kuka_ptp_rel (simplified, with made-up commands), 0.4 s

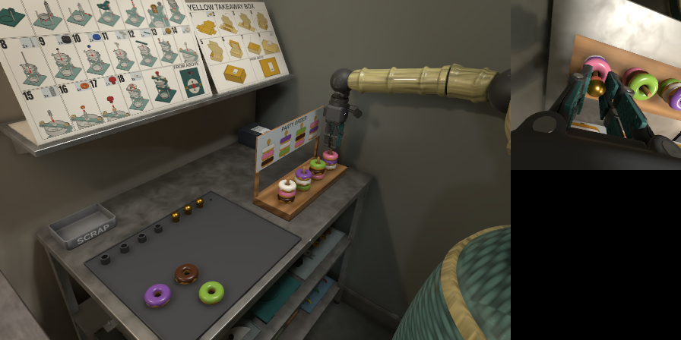R joints 125 42 46 77 -61 -80 0, 867 -403 144, 0 0 -100, -38 93 0, 23. Torso joints 456. Base. Camera 30 417 647, 75 -44 -49, -48 -87 4

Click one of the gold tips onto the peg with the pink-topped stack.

PTP_REL {A1 -1.78, A2 0.34, A3 0.16, A4 0.38, A5 -0.92, A6 1.54, A7 0.28}
GRIP(0.0)
